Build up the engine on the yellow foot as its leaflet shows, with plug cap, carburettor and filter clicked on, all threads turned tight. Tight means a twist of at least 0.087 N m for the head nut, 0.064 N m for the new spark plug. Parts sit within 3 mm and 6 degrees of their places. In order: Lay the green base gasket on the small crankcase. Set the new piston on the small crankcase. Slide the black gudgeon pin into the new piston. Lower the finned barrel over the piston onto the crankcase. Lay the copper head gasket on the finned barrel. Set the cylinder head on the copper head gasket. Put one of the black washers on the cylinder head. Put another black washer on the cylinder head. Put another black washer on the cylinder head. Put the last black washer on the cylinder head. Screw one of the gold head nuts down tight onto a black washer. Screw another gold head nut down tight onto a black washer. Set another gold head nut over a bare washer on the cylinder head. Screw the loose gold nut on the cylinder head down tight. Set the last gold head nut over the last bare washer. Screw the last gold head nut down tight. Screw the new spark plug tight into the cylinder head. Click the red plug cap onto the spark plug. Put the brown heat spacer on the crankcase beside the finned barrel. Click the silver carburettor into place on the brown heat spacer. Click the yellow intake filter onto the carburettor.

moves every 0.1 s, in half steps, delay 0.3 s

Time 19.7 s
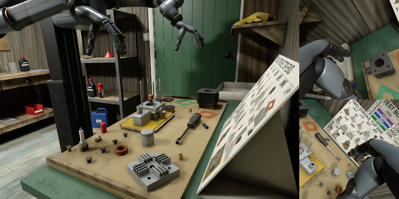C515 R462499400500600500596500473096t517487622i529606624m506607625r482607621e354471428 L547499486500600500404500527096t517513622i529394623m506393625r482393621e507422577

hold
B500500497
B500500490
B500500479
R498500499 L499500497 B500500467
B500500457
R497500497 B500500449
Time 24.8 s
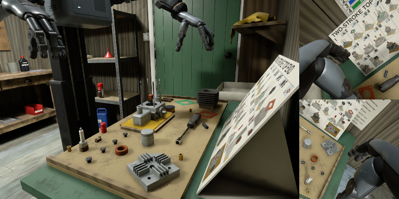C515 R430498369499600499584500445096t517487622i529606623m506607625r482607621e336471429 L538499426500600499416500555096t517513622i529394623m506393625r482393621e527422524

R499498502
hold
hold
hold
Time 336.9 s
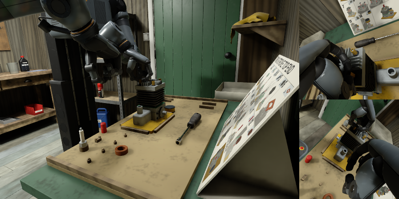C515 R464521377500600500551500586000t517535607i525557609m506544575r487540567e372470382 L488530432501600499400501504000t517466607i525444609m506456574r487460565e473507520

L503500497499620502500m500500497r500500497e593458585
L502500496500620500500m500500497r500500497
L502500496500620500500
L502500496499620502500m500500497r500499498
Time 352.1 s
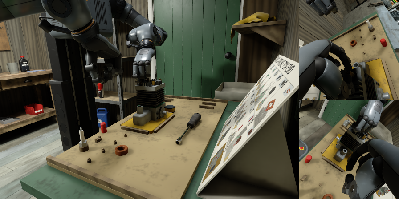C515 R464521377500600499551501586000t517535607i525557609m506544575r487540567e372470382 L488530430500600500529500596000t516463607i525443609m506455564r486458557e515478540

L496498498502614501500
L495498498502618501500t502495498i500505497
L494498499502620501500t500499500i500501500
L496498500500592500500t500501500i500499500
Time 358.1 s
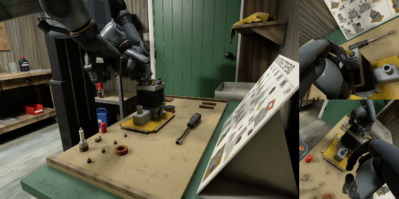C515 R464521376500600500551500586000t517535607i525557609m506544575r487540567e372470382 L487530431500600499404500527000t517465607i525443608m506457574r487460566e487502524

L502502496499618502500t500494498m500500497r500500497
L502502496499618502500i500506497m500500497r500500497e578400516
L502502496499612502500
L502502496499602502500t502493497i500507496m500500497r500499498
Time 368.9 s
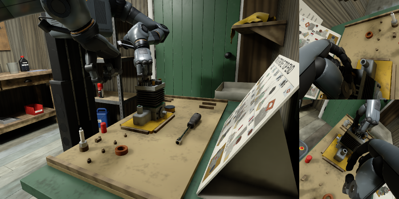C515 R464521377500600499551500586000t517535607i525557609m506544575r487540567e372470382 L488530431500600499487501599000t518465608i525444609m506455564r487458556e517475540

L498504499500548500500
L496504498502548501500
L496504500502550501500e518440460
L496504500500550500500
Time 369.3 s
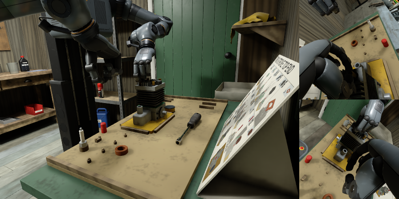C515 R464521377500600499551500586000t517535607i525557609m506544575r487540567e372470382 L488530430501600499527501596000t518464608i525444609m506455564r487458556e523462537

L496504500500550500500
L496504500502550501500
L496504500502550501500
L497504503500538500500
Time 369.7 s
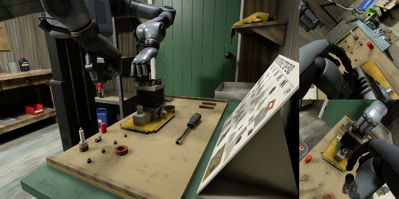C515 R464521377500600499551500586000t517535607i525557609m506544575r487540567e372470382 L488530430500600499556500583000t518464607i525444609m506455564r487458556e526453531

L497504503500526500500
L497504503502520501500
L499500502500492500500
hold
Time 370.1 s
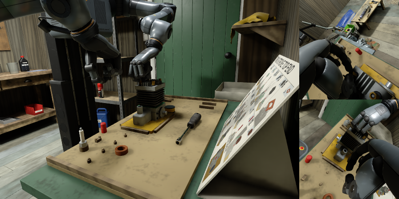C515 R464521376500600500551500586000t517535607i525557609m506544575r487540567e372470382 L488530429500600499581500559000t518464608i525443610m506455564r487458556e525452524

hold
hold
hold
Lt502487493i499513492
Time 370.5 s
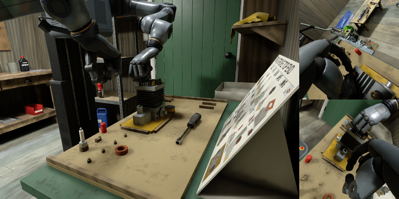C515 R464521377500600500551500586000t517535607i525557609m506544575r487540567e372470382 L488530429500600499579501561000t518464608i525444610m506455564r487458556e525452524

Lt500499500i500501500
Lt500501500i500499500
Lt500502500i500498500
Lt500503500i500497500
Lt500503500i500497500
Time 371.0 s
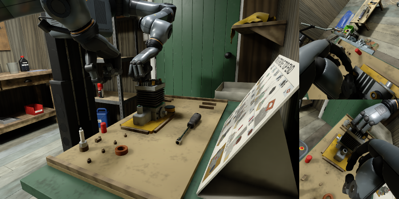C515 R464521377500600500551500586000t517535607i525557609m506544575r487540567e372470382 L488530429500600499579500561000t518464608i525444610m506455564r487458556e525452524

hold
Lm500501505r500501504
Lm500501507r500502506
Lm500501507r500501508
Li500500499m500500506
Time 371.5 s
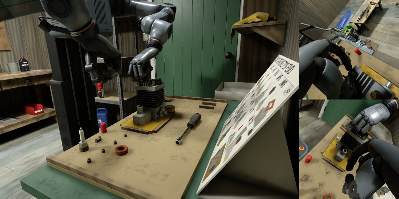C515 R464521377500600500551500586000t517535607i525557609m506544575r487540567e372470382 L488530430500600499580500561003t518467608i525440610m506455564r487458556e525452524

Lr500500504
hold
R505494498 L499496497
R514486493 L497488492500498500500m500500501
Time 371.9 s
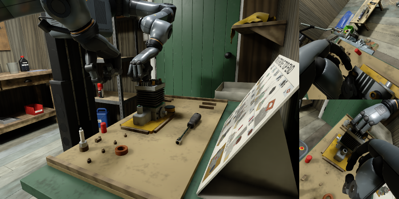C515 R464521377500600500551500586000t517535607i525557609m506544575r487540567e372470382 L488530429500600499580500561003t518468608i525440609m506457573r487460565e525452524

R529472485 L488484477500490500500t500504500i501496500
R545456474 L472486454500482500500
R554444468 L457498434500472500500
R558442465 L444514420500464500500
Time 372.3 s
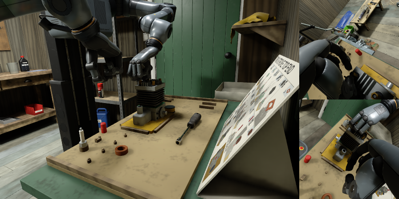C515 R466519376500600499551500586000t517535607i525557609m506544575r487540567e373470382 L487529429500600499579500561003t518468608i525440609m506456574r487460566e525451524

R551450471 L436528414500462500500
R536462479 L429538415498460499500
R518478489 L427546420498460499500
R506490496 L428550423498460499500
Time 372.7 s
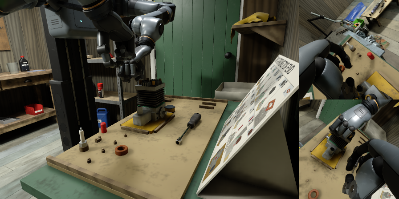C515 R476508370500600500551500586000t517535607i525557609m506544575r487540567e385468378 L479529416500600500566500575009t518472608i526436609m506456575r487460566e523453514

R500498500 L429550424498460499500
L428550423498460499500e406568441
L429550424498460499500e398554440
L431546424498462499500e394526434
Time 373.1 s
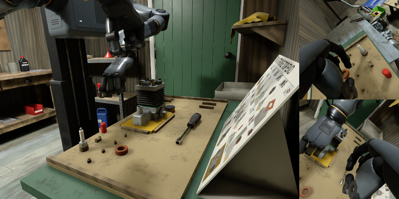C515 R481503367500600500551500586000t517535607i525557609m506544575r487540567e392467377 L464538398500600501542499591009t518472608i526436609m506456575r487460567e511466499

L443534437496468498500e409500439
L460522453496476498500e431488453
L479512473496486498500e460490473
L493504490498494499500
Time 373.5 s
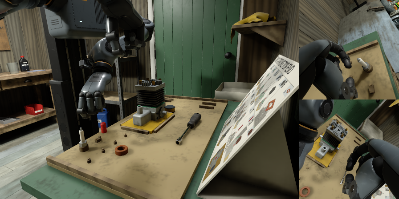C515 R481503367500600500551500586000t517535607i525557609m506544575r487540567e392467377 L449548382499600501514499599009t518472608i526436609m506456575r487460567e489476485

hold
hold
hold
hold
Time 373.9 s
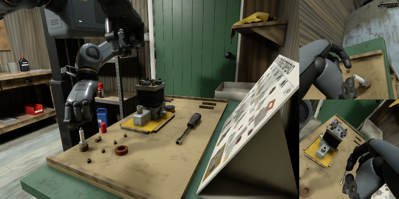C515 R481503367500600500551500586000t517535607i525557609m506544575r487540567e392467377 L443551375500600500503500600009t518472608i526436609m506456575r487460567e479474478

hold
hold
hold
hold
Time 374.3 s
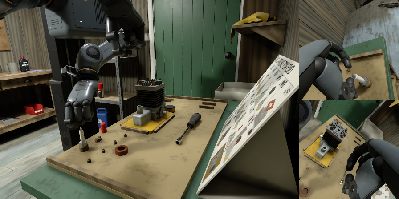C515 R481503367500600500551500586000t517535607i525557609m506544575r487540567e392467377 L443551375500600500503500600009t518472608i526436609m506456575r487460567e479474478

hold
L499498502
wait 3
R500504500 L500504500
R500518500e500516500 L500518500e497518501
R499534502e500532500 L500534500e500534500
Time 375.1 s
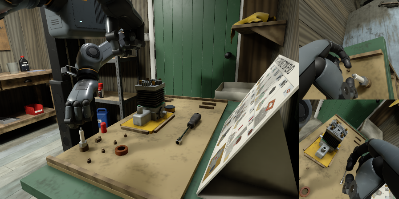C515 R481503367500600500551500586000t517535607i525557609m506544575r487540567e392467377 L444551375500600500503500600009t518472608i526436609m506456575r487460567e480474478

R500540500e498540499 L500540500e502542501
R501534498e501536498 L500534500e502538501
R500522500e500524500 L500522500e502524501
hold
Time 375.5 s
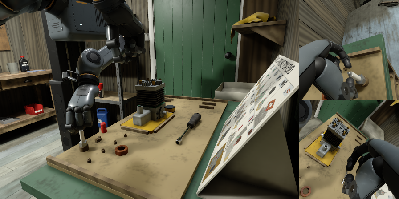C515 R481508367500600500551500586000t517535607i525557609m506544575r487540567e392470377 L443556375500600500503500600009t518472608i526436609m506456575r487460567e479478478

hold
hold
hold
hold
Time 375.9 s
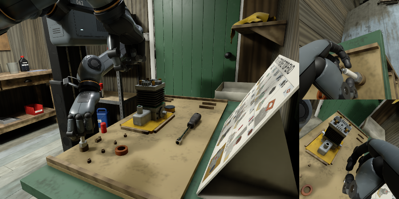C515 R481512366500600500551500586000t517535607i525557609m506544575r487540567e392475377 L443560375500600500503500600009t518472608i526436609m506456575r487460567e480483478

hold
Le506484492
Le508472486
L503500499
L503500499500498500500
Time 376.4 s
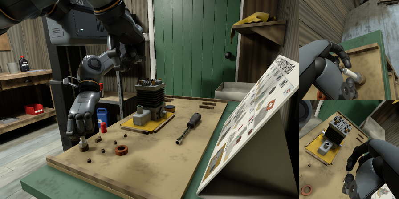C515 R481512366500600500551500586000t517535607i525557609m506544575r487540567e392475377 L443560375500600500503500600009t518472608i526436609m506456575r487460567e480483478

L503500499500496500500
hold
hold
Lt500497500i500502500
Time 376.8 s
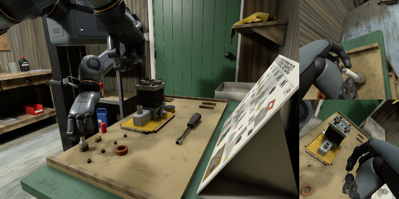C515 R481512367500600500551500586000t517535607i525557609m506544575r487540567e392475377 L444560375500600500502500600009t518472608i526436609m506456575r487460567e480480477

Lt500495500i500505500
hold
Li500505500
Lt500498500i500505500
Li500505500
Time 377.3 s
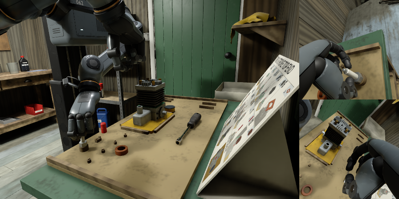C515 R481512367500600500551500586000t517535607i525557609m506544575r487540567e392475377 L444560375500600500501500600004t518468608i525439609m506456575r487460567e480480477

Lt500501499i500501499
Lt501497497i500503497m500500498r500500498
Lt501494496i500505496m500500497r500500497
Lm500500497r500500497
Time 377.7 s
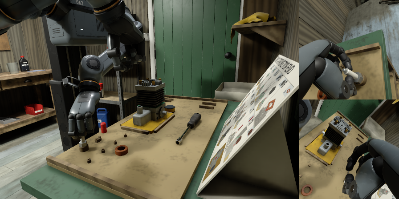C515 R481512367500600500551500586000t517535607i525557609m506544575r487540567e392475377 L444560375500600500501500600001t517467608i525443609m506456575r487460567e480480477

Lt501493498i500506498m500500497r500500497
Lm500500497r500500497
Li499507497m500500497r500500497
Lm500500497r500500497
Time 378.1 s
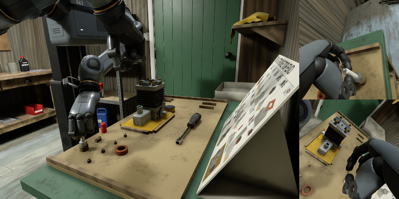C515 R481512367500600500551500586000t517535607i525557609m506544575r487540567e392475377 L444560375500600500501500600000t517467606i525444608m506456572r487460564e480480477

Lm500500497
Lm500500497r500499498
hold
R502492501e500492500 L500494500m500500497r500499498e499496502
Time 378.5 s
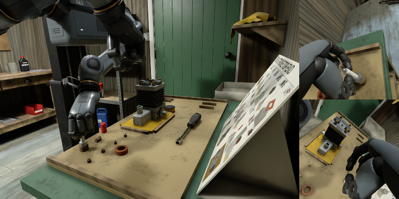C515 R481512367500600500551500586000t517535607i525557609m506544575r487540567e392475377 L444560375500600500501500600000t517466607i525444609m506456568r487460560e480480477

R502478501e500478500 L500478500e499482502
R499464502e500464500 L499464502e500466500
R499458502e500460500 L499458502m500499499r500499499e500458500
R499466502e500464500 L499464502e498464499
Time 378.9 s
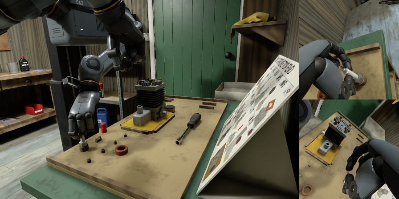C515 R481512367500600500551500586000t517535607i525557609m506544575r487540567e392475377 L444560375500600500501500600000t517466607i525444609m506456565r487459558e480480477

R500480500 L500480500e498480499
hold
hold
hold
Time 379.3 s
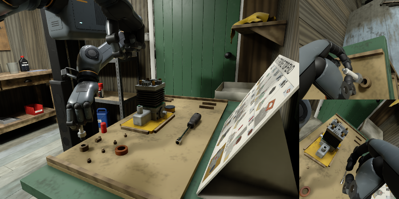C515 R481504367500600500551500586000t517535607i525557609m506544575r487540567e392467377 L444552375500600500501500600000t517466607i525444609m506455563r486458556e480472477

hold
L499490502
L501484503
L510474511500496500500
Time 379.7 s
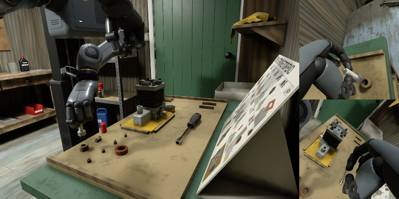C515 R481503366500600500551500586000t517535607i525557609m506544575r487540567e392466377 L444551375500600500501500600000t517466607i525444609m506455563r486458556e480471477

L524464524500490500500
L543454546500480500500
L560448567500470500500e585486550
L572444579502462501500e584486561
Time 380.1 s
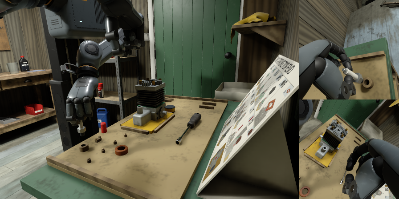C515 R481503366500600500551500586000t517535607i525557609m506544575r487540567e392466377 L445547377500600500499500600000t517466607i525444609m506455563r486458556e486470479

L574444582502458501500e575488563
L574444582502456501500e565490565
L573444582503454499500e556490565
L574446584503454499500e550488565
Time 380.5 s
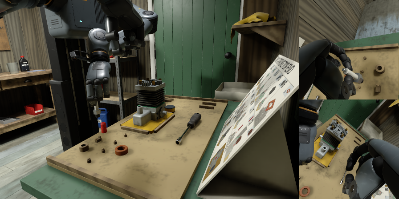C515 R481503366500600500551500586000t517535607i525557609m506544575r487540567e392466377 L456537388500600499480501598000t517466607i525444609m506455563r486458556e500468487

L575450585503456499500e544488567
L578456589503456499500e540488571
L578464589502456501500e533490572
L576478588502458501500e528492574
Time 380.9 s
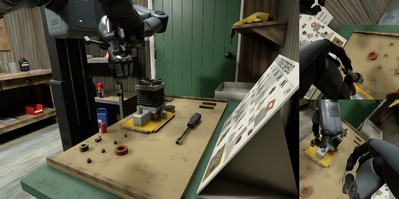C515 R481503366500600500551500586000t517535607i525557609m506544575r487540567e392466377 L474524408500600499445501584000t517466607i525444609m506455563r486458556e515465506

L573490582503462499500
L555500563503472499500
L536506541503482499500
L517506521503490499500
